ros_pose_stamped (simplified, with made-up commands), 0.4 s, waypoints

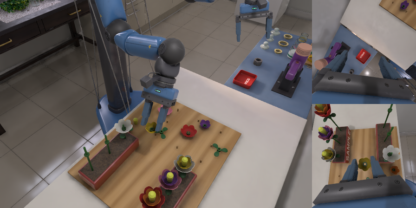R 527 -475 159, 9 -56 -82, -99 -14 -1, 39. L 632 42 253, 29 -10 -95, -89 -40 -23, 94. Base. Camera 807 -846 711, -41 58 -71, 81 58 0
right_pose: {position: {x: 0.5271, y: -0.4749, z: 0.1590}, orientation: {x: 0.721, y: -0.625, z: 0.228, w: 0.194}}
right_gripper: {position: 0.0391}
left_pose: {position: {x: 0.6315, y: 0.0424, z: 0.2534}, orientation: {x: -0.824, y: 0.545, z: -0.148, w: 0.039}}
left_gripper: {position: 0.0940}
base: {forward: 0.0000, left: 0.0000, turn_left: 0.000}

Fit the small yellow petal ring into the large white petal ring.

right_pose: {position: {x: 0.4675, y: -0.4981, z: 0.1727}, orientation: {x: 0.630, y: -0.717, z: 0.200, w: 0.222}}
right_gripper: {position: 0.0363}
left_pose: {position: {x: 0.6316, y: 0.0424, z: 0.2534}, orientation: {x: -0.824, y: 0.545, z: -0.148, w: 0.039}}
base: {forward: -0.0001, left: -0.0002, turn_left: 0.000}
